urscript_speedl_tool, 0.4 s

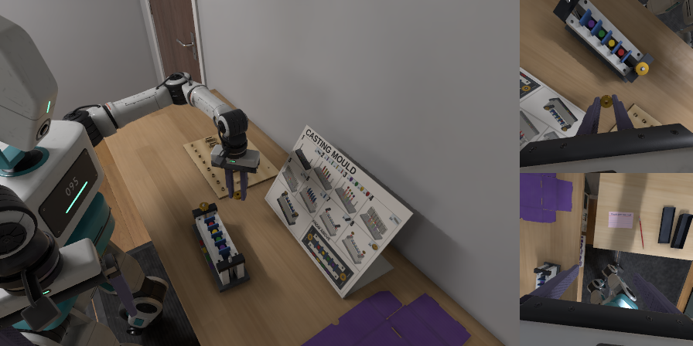R -268 509 206, 0 100 0, -85 0 -52, 128. L -66 705 689, 0 100 0, -97 0 24, 28. Base. Camera 822, 0 67 75, 100 0 0

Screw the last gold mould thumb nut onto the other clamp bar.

speedl(in_tool([0.000, 0.000, 0.000, 0.00, 0.00, 0.00]), a=5) # right
rq_move(0) # right
speedl(in_tool([0.264, -0.067, -0.043, 0.00, 0.00, -0.60]), a=5) # left
rq_move(255) # left
set_base([0.000, 0.000, 0.000])
